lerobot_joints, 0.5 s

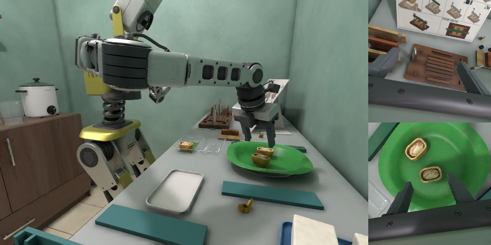R joints 77 44 -84 89 -95 62 -9, 545 -154 92, 25 34 -91, 80 -61 0, 65. L joints -24 45 72 124 -101 92 -10, 314 501 248, 76 -4 -65, -4 -100 1, 110. Torso joints 394. Base. Camera 454 -725 275, -24 94 -23, 97 24 -1
{"right_j1.pos": 77.5, "right_j2.pos": 43.5, "right_j3.pos": -84.2, "right_j4.pos": 88.5, "right_j5.pos": -94.9, "right_j6.pos": 62.2, "right_j7.pos": -9.0, "right_grip.pos": 59, "left_j1.pos": -24.0, "left_j2.pos": 45.3, "left_j3.pos": 72.1, "left_j4.pos": 124.5, "left_j5.pos": -100.7, "left_j6.pos": 92.0, "left_j7.pos": -9.6, "left_grip.pos": 100, "t1.pos": 394.4, "forward.pos": 0.0, "left.pos": 0.0, "turn_left.pos": 0.0}

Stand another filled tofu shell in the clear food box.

{"right_j1.pos": 76.3, "right_j2.pos": 42.3, "right_j3.pos": -84.7, "right_j4.pos": 87.2, "right_j5.pos": -96.3, "right_j6.pos": 60.6, "right_j7.pos": -8.5, "right_grip.pos": 59, "left_j1.pos": -24.0, "left_j2.pos": 45.3, "left_j3.pos": 72.1, "left_j4.pos": 124.5, "left_j5.pos": -100.7, "left_j6.pos": 92.0, "left_j7.pos": -9.6, "left_grip.pos": 100, "t1.pos": 394.4, "forward.pos": -0.1, "left.pos": 0.0, "turn_left.pos": 0.0}
